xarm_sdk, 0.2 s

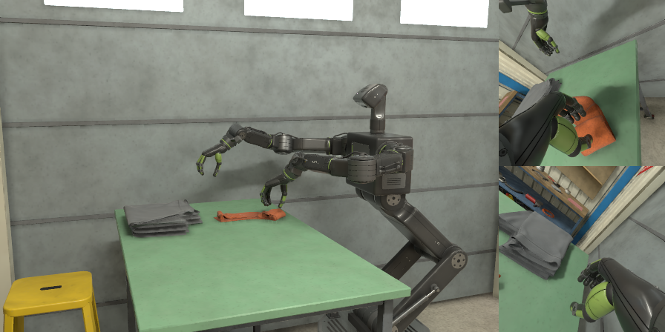R 727 -187 978, 17 2 -98, 98 3 17, 40, tips 15 19 125, 21 74 126, 4 74 125, -13 75 122, -28 76 109. L 493 40 879, 7 -6 -100, -71 70 -9, 35, tips 14 -22 124, 21 -72 125, 4 -72 125, -13 -73 122, -28 -75 109. Base. Camera 1027 1826 1329, -23 -96 -16, -97 23 0
right.set_servo_cartesian([727.4, -186.6, 977.7, 169.9, -0.6, 92.1])
right.set_gripper_position(352)
right.move_thumb(14.5, 19.2, 124.8)
right.move_index(21.3, 73.9, 125.5)
right.move_middle(4.2, 74.1, 125.4)
right.move_ring(-12.6, 74.7, 121.6)
right.move_little(-28.0, 76.3, 109.4)
left.set_servo_cartesian([492.9, 40.0, 879.5, -174.6, 0.5, -134.5])
left.set_gripper_position(313)
left.move_thumb(14.4, -22.0, 123.9)
left.move_index(21.4, -72.1, 125.2)
left.move_middle(3.9, -72.4, 125.4)
left.move_ring(-12.7, -73.1, 122.0)
left.move_little(-27.6, -74.5, 109.3)
base.move(0.0, 0.0, 0.0)

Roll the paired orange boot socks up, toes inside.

right.set_servo_cartesian([727.0, -186.7, 978.0, 169.9, -0.6, 92.1])
right.set_gripper_position(351)
right.move_thumb(14.6, 19.0, 124.8)
right.move_index(21.3, 74.0, 125.5)
right.move_middle(4.2, 74.2, 125.3)
right.move_ring(-12.6, 74.8, 121.6)
right.move_little(-27.9, 76.5, 109.4)
left.set_servo_cartesian([486.3, 40.0, 879.7, -174.6, 0.5, -134.5])
left.set_gripper_position(314)
left.move_thumb(14.5, -21.7, 123.9)
left.move_index(21.3, -72.2, 125.2)
left.move_middle(3.9, -72.5, 125.4)
left.move_ring(-12.7, -73.2, 122.0)
left.move_little(-27.5, -74.7, 109.3)
base.move(3.7, 0.0, 0.0)
